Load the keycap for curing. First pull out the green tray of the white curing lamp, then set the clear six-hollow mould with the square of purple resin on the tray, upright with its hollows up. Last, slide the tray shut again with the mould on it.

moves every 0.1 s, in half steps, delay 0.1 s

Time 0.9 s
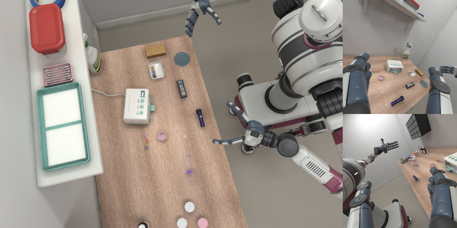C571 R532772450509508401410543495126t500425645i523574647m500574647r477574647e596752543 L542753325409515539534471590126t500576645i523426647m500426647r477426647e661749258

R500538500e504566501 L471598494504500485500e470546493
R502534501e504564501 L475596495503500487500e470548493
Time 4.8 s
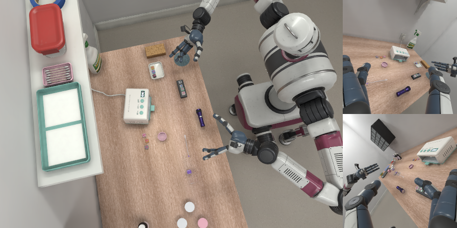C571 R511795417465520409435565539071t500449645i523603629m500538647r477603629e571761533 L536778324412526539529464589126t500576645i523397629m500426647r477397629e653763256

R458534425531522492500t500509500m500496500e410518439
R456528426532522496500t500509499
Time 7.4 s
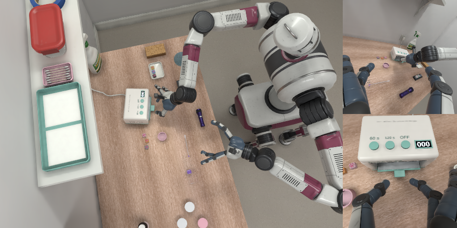C571 R475828374442581508503493600043t500468645i523601630m500529646r477601630e528757443 L533785316411518542534464587109t500565645i523397629m500438647r477397629e656766256

R487524502t500499500 L485550450488512511500t500493500m500512500e493494496
R486514501 L485538453487512510500t500494500m500513500
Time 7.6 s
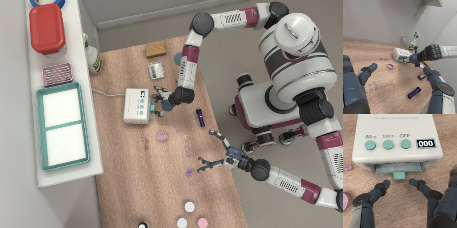C571 R474831374442581508503493600041t500469645i523603629m500528646r477603629e528759442 L531791309412515546540468586098t500561645i523397629m500445646r477397629e655766256

R490516502t500499500 L486540451482516509500t500493500m500506501
R489520501t500502500m500499501 L481546448476520506500t500492500m500505500
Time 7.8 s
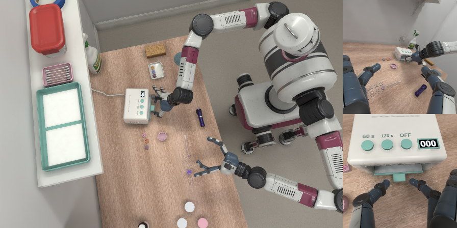C571 R473832374442581508503493600043t500468645i523603629m500529646r477603629e528761442 L530795305414514549545475586087t500557645i523397629m500452646r477397629e653765256

R490516502t500511500m500491501 L479546451472522505500t500492500m500503500e459490496
R493508502t500503499i500499501m500496499r500499501 L482542453472524502500t500491500e460494498
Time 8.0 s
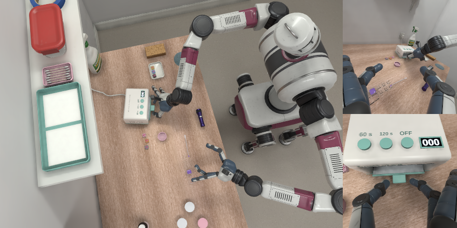C571 R471835374442581508503493600042t500469645i523603629m500529647r477603629e528762442 L528800299418517555552484584081t500553645i523397629m500454647r477397629e649764255

R496504502t500501500m500498500 L485538459473524498500t500499500i500501501m500506500r500501501
Rt500501500m500498500 L484536463473524495500t500502500i500500499m500501500r500500499
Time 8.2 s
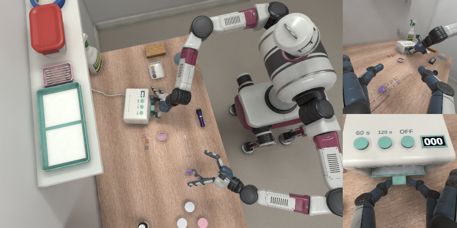C571 R471835374442581508503493600033t500473645i523603629m500524646r477603629e528762442 L526804294423523560560493580075t500549645i523397629m500456647r477397629e644763255

Rt500505499m500493499 L485532469473524495500t500498500
Rt500510498i500496503m500486496r500496503 L486532470472524492500t500499500m500501500
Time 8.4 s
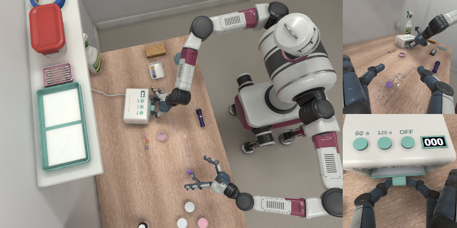C571 R471836375442581508503493600033t500473645i523602630m500524647r477602630e528762442 L525808291429530564567499574075t500550645i523399630m500458647r477399630e639762255

R500500500500502500500t500511497i500493506m500484495r500493506 L486530473474524491500t500494500i500499499m500507500r500499499
Rm500486495 L487530476472524490500t500497500i500497497m500499500r500497497
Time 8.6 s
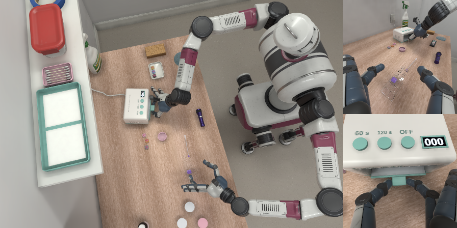C571 R471836374442581508503493600028t500475645i523600632m500521646r477600632e528762441 L524811288436538567573504568073t500549645i523401632m500458647r477401632e633760255

R504500501t500511497i500494505m500485495r500494505 L487530478473524488500i500498498r500498498
R510500501i500493505r500493505 L487530481475522486500
